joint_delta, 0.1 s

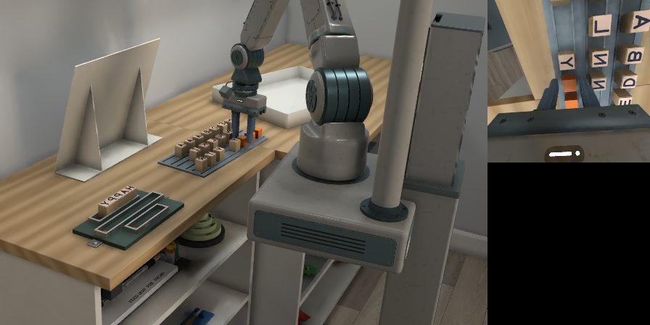R joints 59 40 16 118 -23 26 -104, 368 -317 838, 0 0 -100, 98 -20 0, 34. Torso joints 543. Base. Camera -176 1294 1505, 29 -87 -40, -94 -34 5

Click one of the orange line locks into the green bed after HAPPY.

R489504490501494492509479 B500500500
